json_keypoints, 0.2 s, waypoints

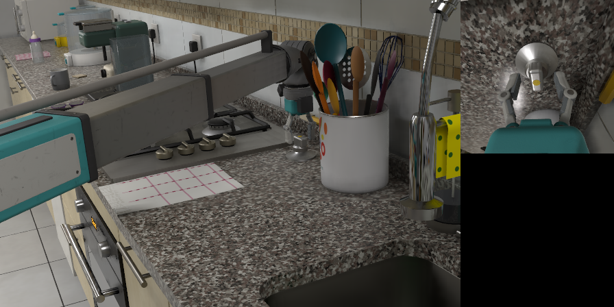R 617 -859 47, 0 0 -100, -4 -100 0, 46. Camera -632 -172 486, 88 -36 -31, -40 -91 -8
{"arm": {"points": [616.5, -859.2, 166.6, 617.8, -826.1, 46.6, 615.3, -892.0, 46.5]}}

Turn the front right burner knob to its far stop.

{"arm": {"points": [616.7, -859.3, 183.5, 618.0, -826.2, 63.6, 615.5, -892.1, 63.5]}}
